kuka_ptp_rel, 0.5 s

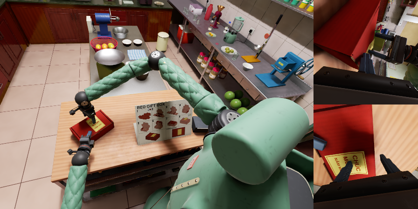R joints 94 31 -115 88 93 -66 -25, 859 -132 89, 2 0 -100, 99 -15 2, 82. L joints 38 35 -60 106 48 -22 91, 778 -46 87, 52 -80 -29, 15 -24 96, 0. Torso joints 747. Base. Camera 257 257 1006, 21 -63 -75, -88 -45 13

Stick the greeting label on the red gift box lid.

R: PTP_REL {A1 0.32, A2 0.70, A3 -0.02, A4 2.22, A5 -1.02, A6 0.01, A7 1.76}
R: GRIP(83.6)
L: PTP_REL {A1 0.06, A2 -0.01, A3 -0.04, A4 -0.05, A5 0.08, A6 0.00, A7 -0.01}
